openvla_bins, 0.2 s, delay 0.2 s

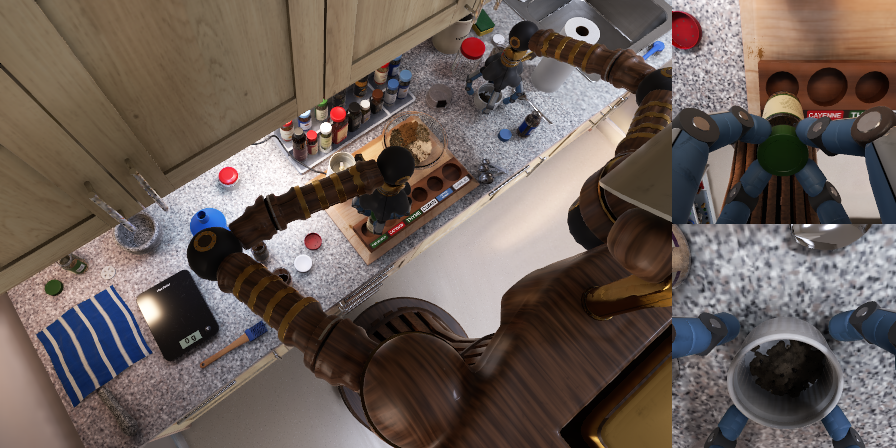R 532 -448 1555, -3 33 94, -29 90 -33, 103, tips 0 -61 179, 62 0 179, 0 62 179, -61 1 179. L 117 -28 1211, -3 34 94, 15 -93 34, 36, tips 0 27 178, 28 0 178, 0 -28 178, -27 0 178. Base. Camera 1333, 3 -34 -94

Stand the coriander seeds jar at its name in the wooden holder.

128 127 125 128 128 128 135 128 128 128 128 128 128 128 128 128 128 128 128 127 128 129 128 128 128 28 128 128 128 128 128 128 128 128 128 128 128 128 128 128 128
